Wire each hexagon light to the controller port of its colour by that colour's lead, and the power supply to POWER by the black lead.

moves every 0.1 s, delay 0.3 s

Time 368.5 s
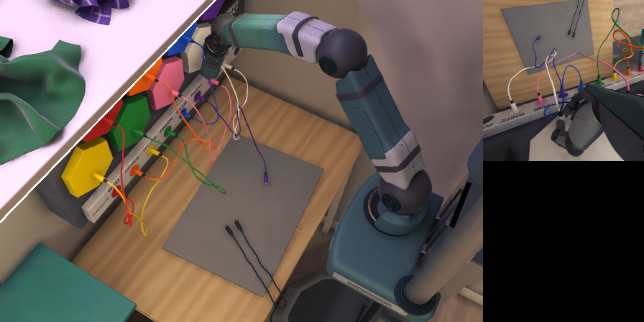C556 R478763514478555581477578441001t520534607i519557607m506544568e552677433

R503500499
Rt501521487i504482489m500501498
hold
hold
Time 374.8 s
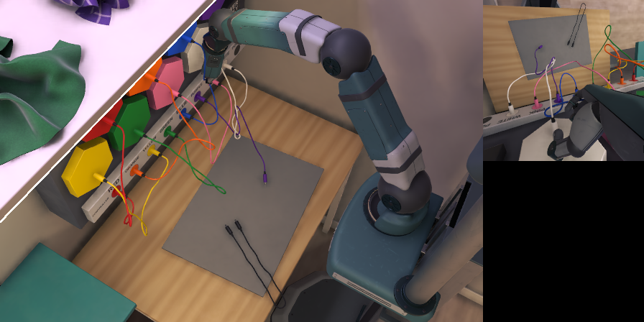C556 R478759509476558578486577438025t516519607i516575609m507543574e553674430

R559501465499504500500
R558507467499508501500
R554515469498513503500
R541527477497519506500
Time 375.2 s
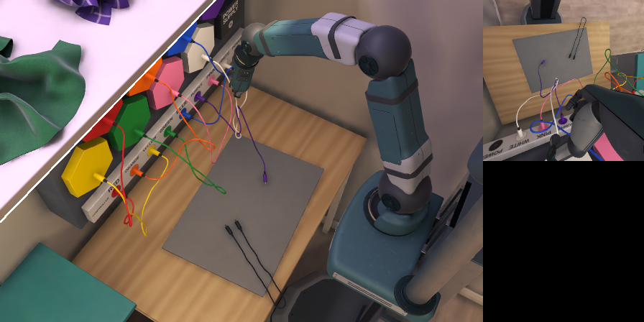C556 R499759497478558578484577438035t516512611i516581612m507543574e567663419

R526538487496524509500
R512544495495526510500
R504547499495527511500
R501546500495527512500
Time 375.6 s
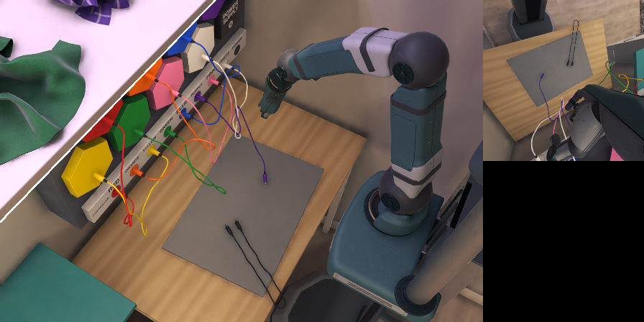C556 R523767483492559580465574442035t516512611i516581612m507543574e579657409

R500546500495527513500t501505495i501494496
R500546500494526513500t501512495i501488496
R500547500494526514500i501489497
R500546500494526514500t501510499
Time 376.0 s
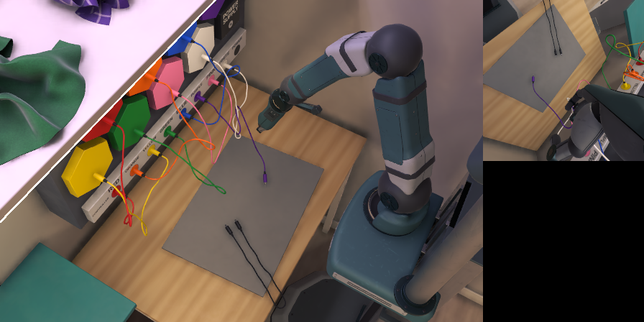C556 R526785483510565575436563455035t516512611i516581612m507543574e571661418

R500546499494526515500t500501500i500496500
R500546499494526515500t500499500i500497500
R500546500494526515500t500498500
R500546500493526516500t500503500
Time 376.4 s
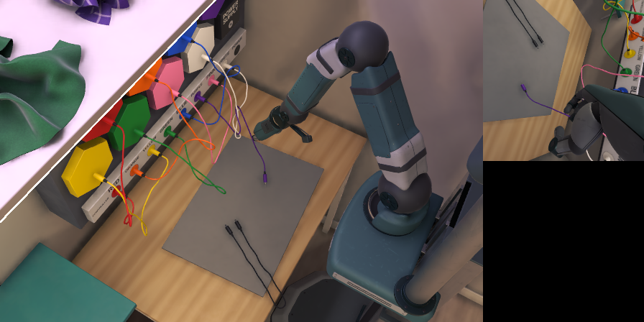C556 R527808483525576560410542485017t517525607i517569608m507543574e561671432

R501546499493526516500t500501499i500498499
R501546500493525516500t500506498i501494497m500500498
R501547500494525517500t500502499i500498499m499500500
R501548500494522515500t501506498i501495498m500500498
